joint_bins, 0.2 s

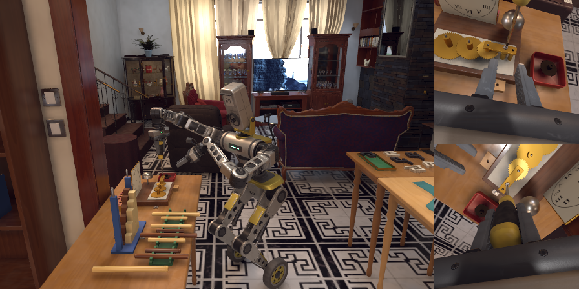R joints 122 20 -100 56 -65 108 -67, 521 -157 1019, -1 0 -100, 97 24 -1, 29. L joints 80 15 -66 116 -136 81 54, 446 -95 938, 63 -53 -57, -64 -77 0, 26. Torso joints 232. Base. Camera 1307 1345 1553, -59 -75 -29, -78 62 -2

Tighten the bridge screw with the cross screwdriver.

125 128 135 129 122 131 40 44 128 128 128 128 128 128 128 61 128 128 128 128
